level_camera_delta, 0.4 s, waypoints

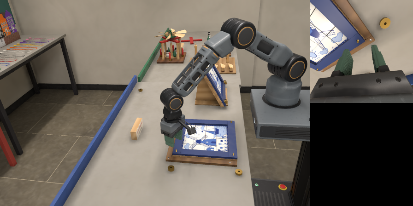R 18 679 870, -1 100 1, -63 0 -78, 44. Base. Camera 775, -4 50 87, 100 9 0

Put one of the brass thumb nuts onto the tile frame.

R483514437501421499500 B500500500
